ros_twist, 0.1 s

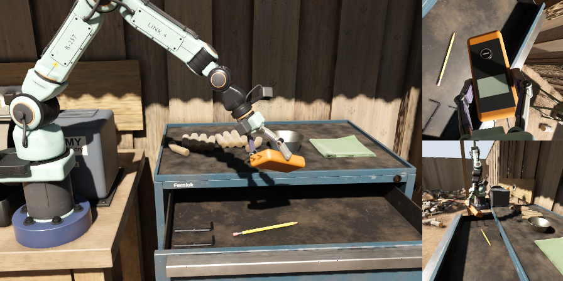R -61 -501 1068, -17 -55 -82, -55 -64 54, 55. Camera -802 -338 1371, 94 -4 -33, -5 -100 -1

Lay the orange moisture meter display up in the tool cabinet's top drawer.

twist: {linear: {x: -0.048, y: -0.018, z: -0.079}, angular: {x: -0.14, y: -0.49, z: -0.50}}
gripper: {position: 0.046}
